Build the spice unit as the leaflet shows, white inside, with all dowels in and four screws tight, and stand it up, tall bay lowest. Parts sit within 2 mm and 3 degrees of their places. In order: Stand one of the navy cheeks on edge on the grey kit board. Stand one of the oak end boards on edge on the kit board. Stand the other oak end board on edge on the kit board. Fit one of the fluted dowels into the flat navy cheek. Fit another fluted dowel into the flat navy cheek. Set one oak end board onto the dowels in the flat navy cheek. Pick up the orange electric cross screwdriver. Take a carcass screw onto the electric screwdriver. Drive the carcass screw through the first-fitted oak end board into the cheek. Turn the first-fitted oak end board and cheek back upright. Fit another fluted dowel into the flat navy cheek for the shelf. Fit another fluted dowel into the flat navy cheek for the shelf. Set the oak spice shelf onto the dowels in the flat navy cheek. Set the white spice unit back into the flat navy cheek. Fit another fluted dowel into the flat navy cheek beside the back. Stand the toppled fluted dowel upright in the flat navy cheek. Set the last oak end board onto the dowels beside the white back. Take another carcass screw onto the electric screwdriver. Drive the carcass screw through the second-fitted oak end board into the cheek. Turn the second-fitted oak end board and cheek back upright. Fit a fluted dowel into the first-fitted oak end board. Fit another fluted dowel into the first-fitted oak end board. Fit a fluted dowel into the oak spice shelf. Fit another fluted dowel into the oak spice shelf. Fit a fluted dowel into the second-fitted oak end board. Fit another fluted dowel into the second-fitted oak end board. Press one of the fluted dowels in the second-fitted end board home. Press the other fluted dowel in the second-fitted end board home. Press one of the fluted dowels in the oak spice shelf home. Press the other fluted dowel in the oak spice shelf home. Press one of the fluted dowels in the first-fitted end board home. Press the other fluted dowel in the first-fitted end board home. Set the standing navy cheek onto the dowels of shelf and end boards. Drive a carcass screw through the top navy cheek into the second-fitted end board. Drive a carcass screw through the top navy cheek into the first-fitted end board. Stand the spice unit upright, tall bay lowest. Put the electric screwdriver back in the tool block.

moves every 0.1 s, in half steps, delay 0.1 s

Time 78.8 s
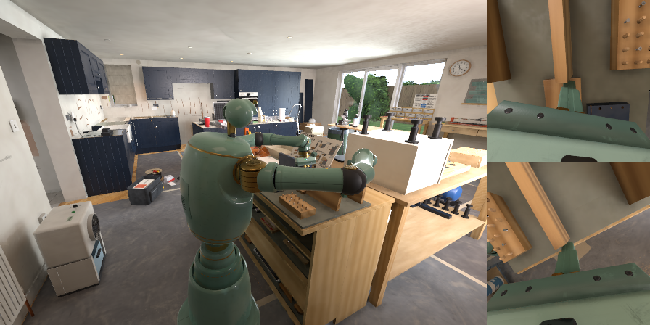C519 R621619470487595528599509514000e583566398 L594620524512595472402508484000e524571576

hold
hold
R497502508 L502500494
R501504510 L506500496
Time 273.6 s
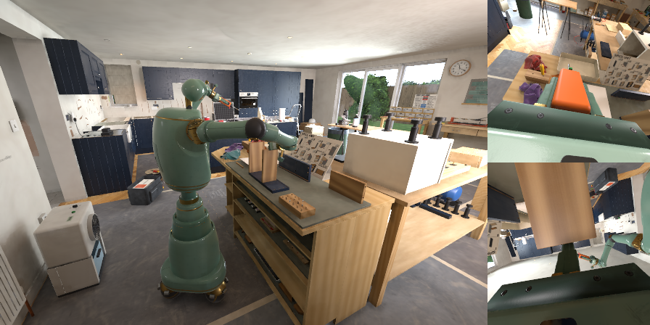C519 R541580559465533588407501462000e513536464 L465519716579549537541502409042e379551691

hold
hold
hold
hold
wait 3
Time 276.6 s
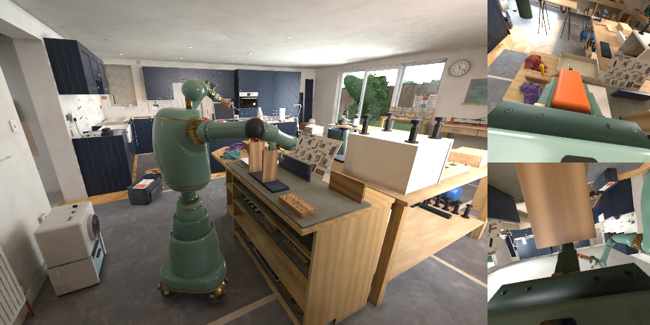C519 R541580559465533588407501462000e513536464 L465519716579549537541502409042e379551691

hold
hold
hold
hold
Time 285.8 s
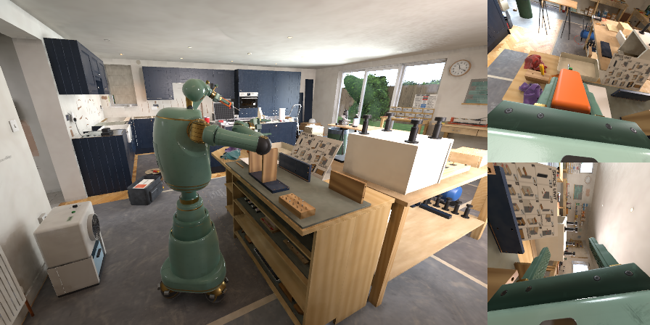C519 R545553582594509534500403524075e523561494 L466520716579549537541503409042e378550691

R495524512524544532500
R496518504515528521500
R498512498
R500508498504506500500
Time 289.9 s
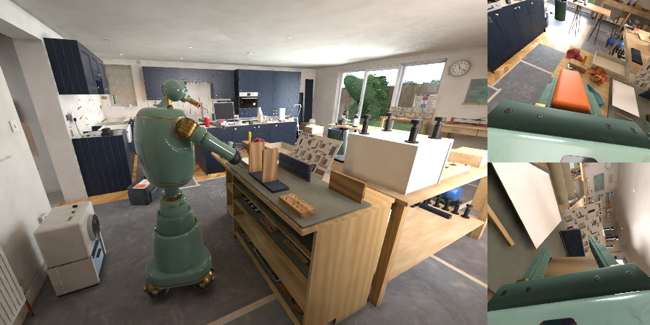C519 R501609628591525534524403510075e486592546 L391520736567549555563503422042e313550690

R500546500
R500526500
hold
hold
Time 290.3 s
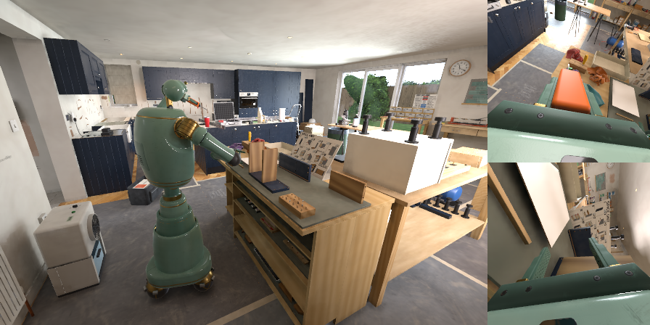C519 R502619628591526534524403510075e485594546 L391520736567549555563503422042e313550690

hold
hold
R506508500
R512514503
R520520505
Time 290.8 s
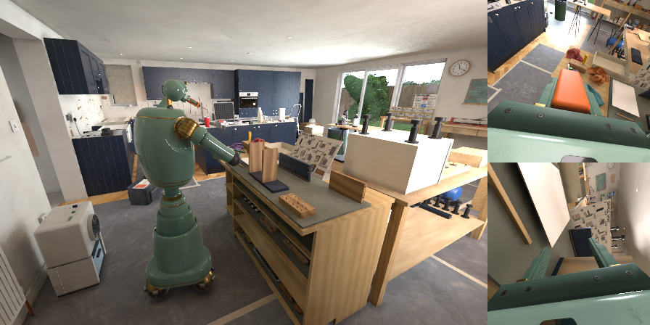C519 R502620628590526534524403510075e485594546 L391520736567549555563502422042e313550690

R525524510502500502500
R527526510
R525526510
R522522508
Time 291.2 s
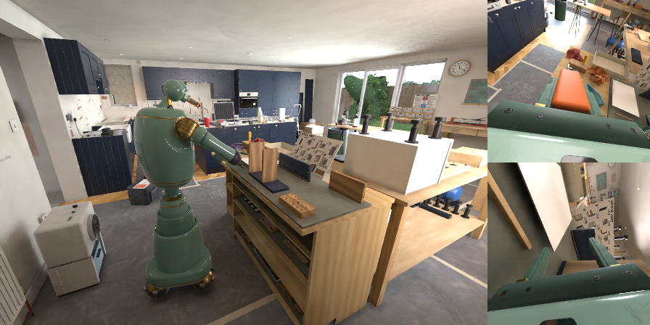C519 R507624630590526534525404509075e486593547 L391520736567549555563502422042e313550690

R516516503
R508510501
hold
hold
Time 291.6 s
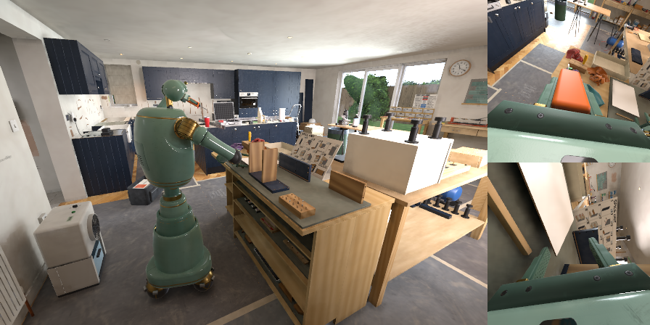C519 R511627631590526534525404509075e486592548 L391520736567549555563503422042e313550690

R502506500
R504508502
R506508504
R510508505e503492508
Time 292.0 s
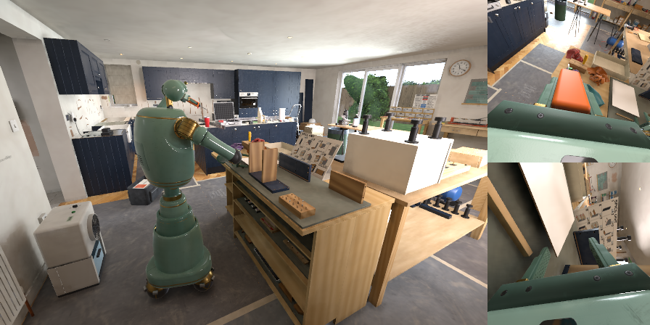C519 R511628631590527534525404509075e486592549 L391520736567549555563503422042e313550690

R514510505e505490510
R518510507
R520510507
R522508508
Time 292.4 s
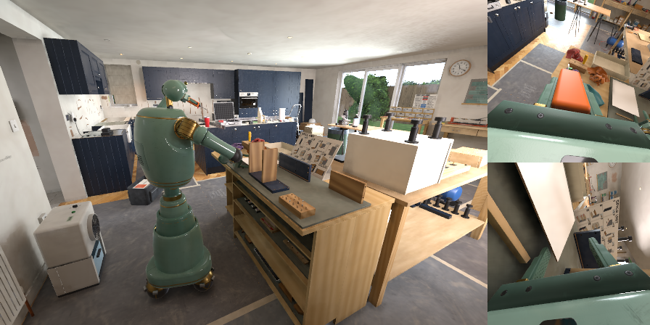C519 R514629633590526534525404509075e487590550 L391520736567549555563503422042e313550690

R522508506
R522510506
R518508505
R512506505
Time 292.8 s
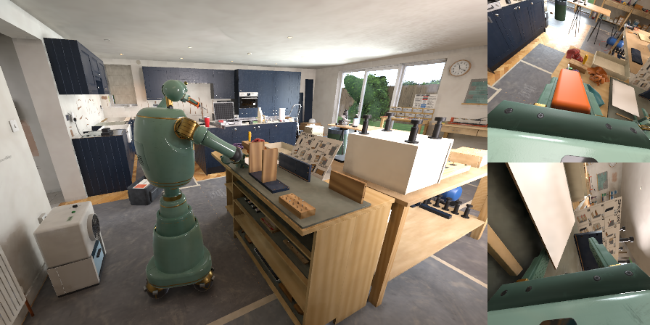C519 R520631635590526534525404509075e487589552 L391520736567549555563503422042e313550690

R506500502
R500494500
R500490498
R500488498500500500460
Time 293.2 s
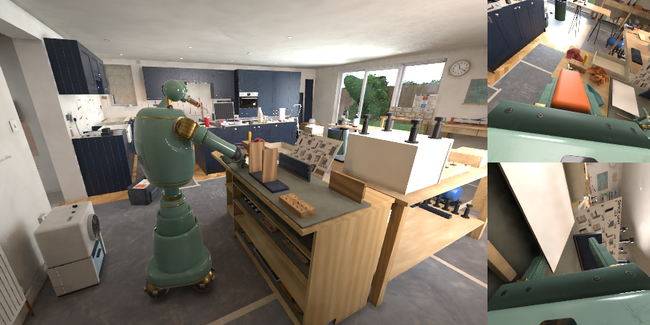C519 R521630635590527534525404509075e488588552 L391520736567549555563502422042e313550690

R500486498500500498460
R498486498500500498460
R500488500500500500460
R500488500500500500467
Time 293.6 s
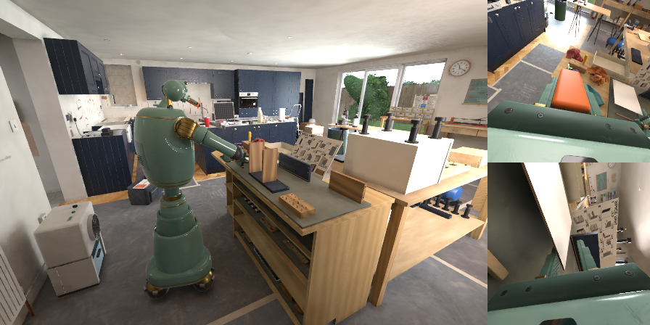C519 R521627635590526534524403509033e489587551 L391520736567549555563502422042e313550690

R498490500
R498496498e504492502
hold
R500500498
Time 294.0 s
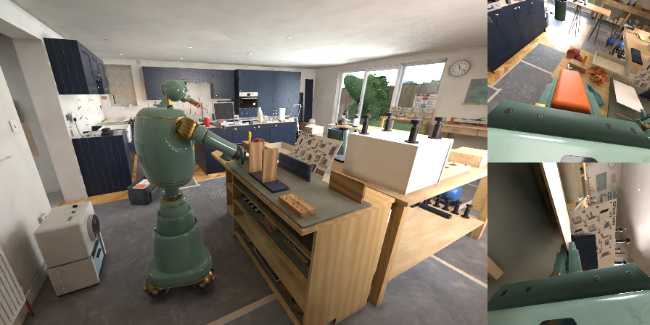C519 R521624635590526534524403510002e489586551 L391520736567549555563502422042e313550690

hold
hold
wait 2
R500498500
R500490500
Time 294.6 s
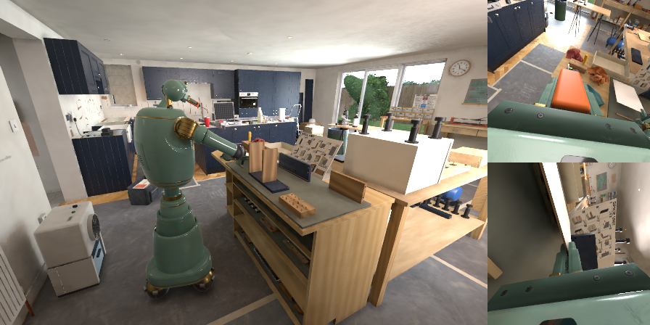C519 R521624635590526534524403510002e490585551 L391520736567549555563502422042e313550690

R498474498504500498500
R498460498507500492500
R500448498507500486500
R502444500507500482500
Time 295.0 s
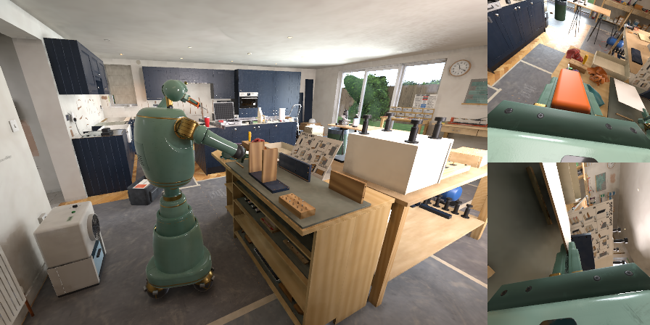C519 R521620635590526534524403509002e491584550 L391520736567549555563502422042e313550690

R500456500507500484500e506490500
R500470498507500488500e504492502
R500486498 L498500498
hold
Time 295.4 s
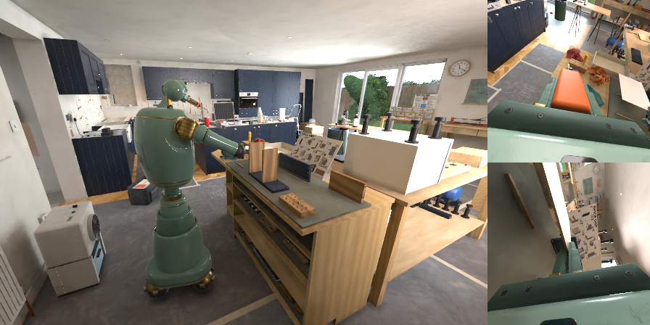C519 R521609636593514535513401505002e492582550 L391520736567549555563502422042e313550690

R498500498502500498500
hold
R500500500
R498492502500500494500
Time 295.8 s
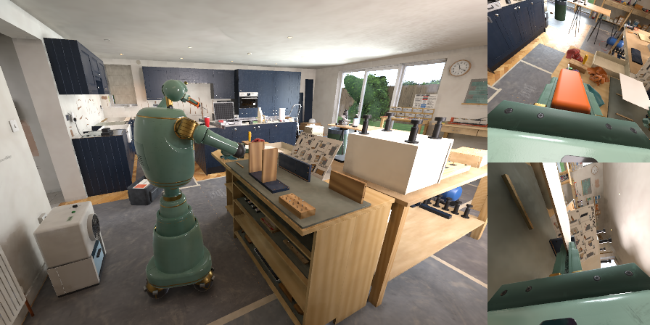C519 R521608635593514535513401504002e492582550 L391520736567549555563502422042e313550690

R496480504495500492500
R493462508489498487500
R493448510483496483500
R491438509475494478500e515460511
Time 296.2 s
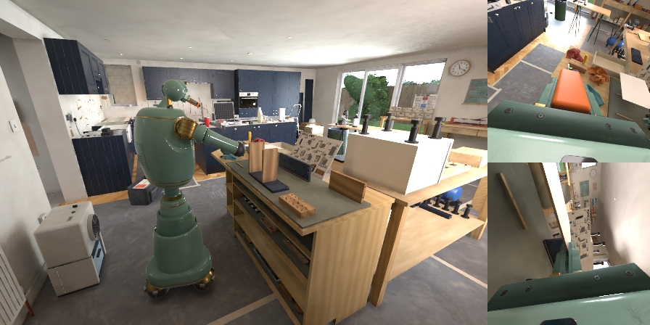C519 R520602637593510535506401512002e492581551 L391520736567549555563503422042e313550690

R491434509468494476500
R495434508462494471500
R496440506458496471500
R496446504456496471500
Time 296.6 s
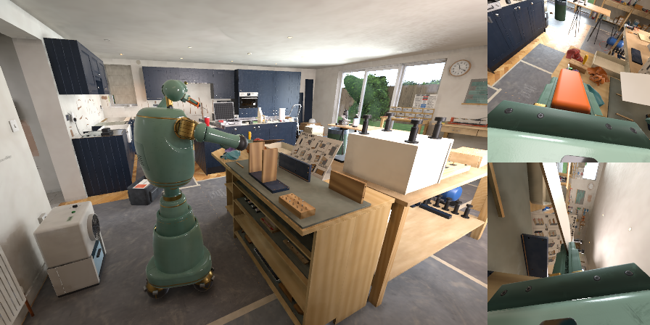C519 R519587639592504538488409539002e496572553 L391520736567549555563502422042e313550690

R496448502456496471500e514446507
R500448500454496469500
R500452500456494469500
R498454500458494469500
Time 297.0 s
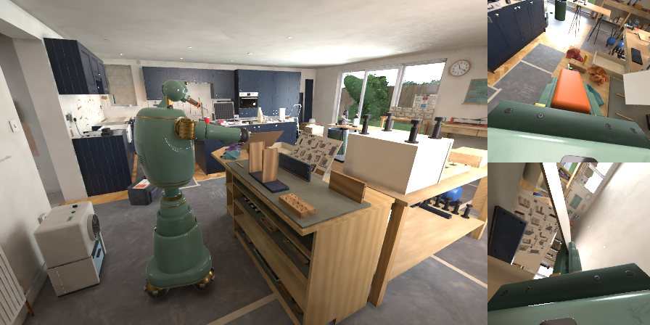C519 R518576640591499540469434568002e498560555 L391520736567549555563502422042e313550690

R498456498456494467500
R500456498456494465500e507436492
R500458498458492467500
R498464498464494471500
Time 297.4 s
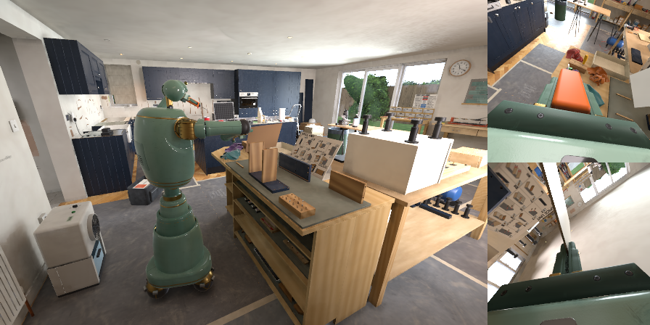C519 R518566640588493547453470583002e500548554 L391519736567549555563502422042e313550690

R498470496468496474500
R500478496477496480500
R500486498487496487500
R500494498494498494500
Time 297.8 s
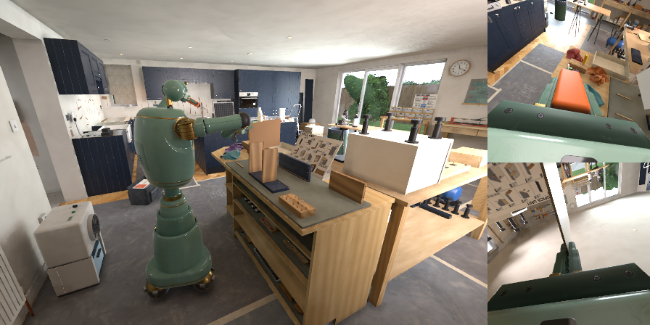C519 R518560640585490552447497585002e500537551 L391520736567549555563502422042e313550690

R498500500498500496500
R498502500
hold
hold
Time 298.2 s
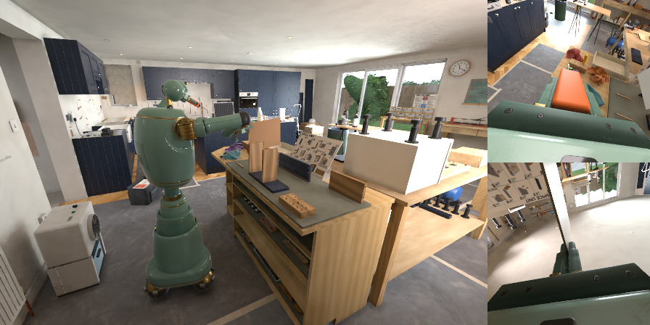C519 R518559640584490553447500585002e500536551 L391520736567549555563503422042e313550690

hold
R498500496
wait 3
R502490498504496496500
R504476496507488492500
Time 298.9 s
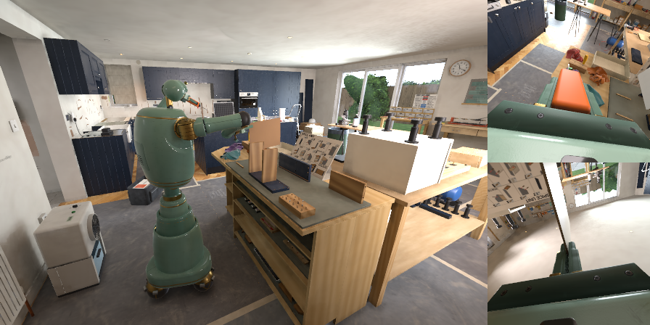C519 R518559640584490553447500585002e500536551 L391520736567549555563503422042e313550690

R507460492511480487500e502462468
R511446489515474481500e503458454
R515432483518468479500e507464430
R518424475519460481500e508482410
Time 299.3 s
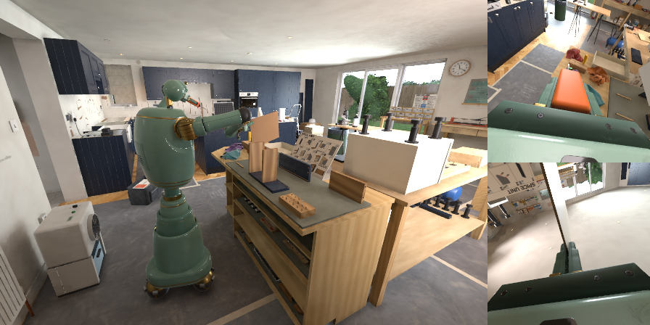C519 R520550639574479564435498576002e501529544 L391520736567549555563502422042e313550690

R516424467519456483500e507498396
R515428459517454487500e502508390
R514436451511454491500e496518391
R510442447507452492500e491530397
